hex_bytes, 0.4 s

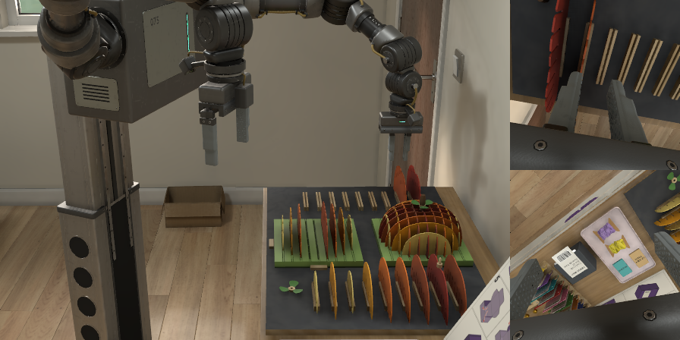R -54 439 1158, 0 100 0, 42 0 91, 110. L 382 722 1810, 0 100 0, -100 0 3, 26. Base. Camera 888, -1 39 92, 100 2 0

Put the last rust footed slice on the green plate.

80080080080080080000078D78B905800800800C31800800800
